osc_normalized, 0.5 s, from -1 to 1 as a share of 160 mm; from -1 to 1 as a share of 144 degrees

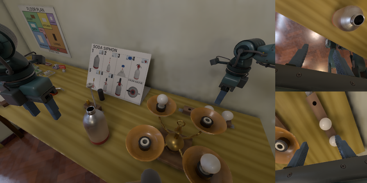R 540 -315 175, 1 0 -100, 80 -60 0, 67. L 331 302 247, 0 0 -100, -9 -100 0, 62. Base. Camera 114 8 529, 77 7 -63, 9 -100 0

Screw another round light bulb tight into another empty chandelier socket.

[0.144, 0.005, -0.372, -0.001, 0.000, 0.117, -0.21, 0.000, 0.000, 0.000, 0.000, 0.000, 0.000, -0.13, 0.000, 0.000, 0.000]
